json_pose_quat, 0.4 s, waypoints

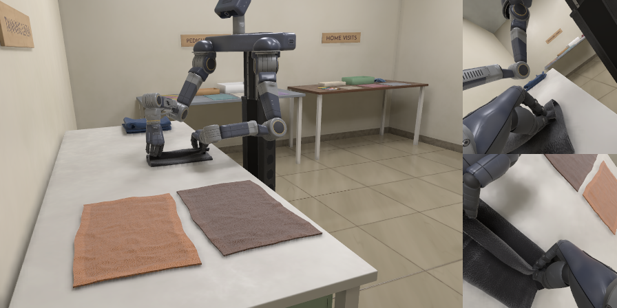R 522 -60 851, -15 -43 -89, 39 81 -45, 0, tips 15 39 125, 22 52 126, 2 49 124, -13 47 122, -28 49 109. L 337 37 852, -23 -49 -84, 36 76 -55, 0, tips 17 -40 125, 22 -53 127, 8 -53 126, -13 -47 122, -27 -49 109. Base. Camera 1406 1271 1301, -68 -67 -28, -69 72 -3
{"right": {"position": [0.522, -0.060, 0.851], "rotation": [0.027, -0.210, -0.950, 0.230], "gripper": 0.000, "thumb": [0.015, 0.039, 0.125], "index": [0.022, 0.052, 0.126], "middle": [0.002, 0.049, 0.124], "ring": [-0.013, 0.047, 0.122], "little": [-0.028, 0.049, 0.109]}, "left": {"position": [0.337, 0.037, 0.852], "rotation": [0.062, -0.210, -0.935, 0.278], "gripper": 0.000, "thumb": [0.017, -0.040, 0.125], "index": [0.022, -0.053, 0.127], "middle": [0.008, -0.053, 0.126], "ring": [-0.013, -0.047, 0.122], "little": [-0.027, -0.049, 0.109]}, "base": [0.000, 0.000, 0.000]}

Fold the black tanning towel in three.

{"right": {"position": [0.522, -0.058, 0.842], "rotation": [0.030, -0.209, -0.948, 0.238], "thumb": [0.022, 0.083, 0.099], "index": [0.018, 0.025, 0.112], "middle": [0.005, 0.039, 0.118], "little": [-0.027, 0.049, 0.109]}, "left": {"position": [0.338, 0.039, 0.842], "rotation": [0.064, -0.210, -0.932, 0.289], "thumb": [0.021, -0.083, 0.099], "index": [0.018, -0.025, 0.112], "middle": [0.004, -0.040, 0.119]}}
